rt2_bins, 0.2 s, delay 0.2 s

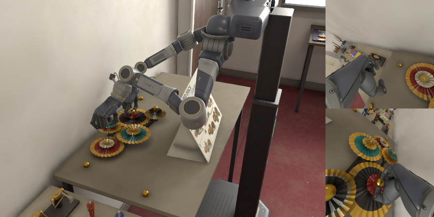R 529 114 850, 0 -1 -100, 14 99 -1, 11, tips 17 28 106, 18 65 107, 7 44 69, -10 40 61, -21 40 56. L 443 481 1003, -1 0 -100, -54 -84 0, 19, tips 16 -23 107, 17 -71 108, 6 -43 74, -10 -40 66, -21 -39 59. Base. Camera -201 1402 1735, 34 -79 -50, -92 -40 0

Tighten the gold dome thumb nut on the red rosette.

0 128 128 128 128 128 93 255 128 128 128 128 128 128 128 128 127 128 128 127 128 128 127 128 128 128 128 128 128 204 128 128 128 128 128 128 128 128 128 128 128 128 128 128 128 128 128 128
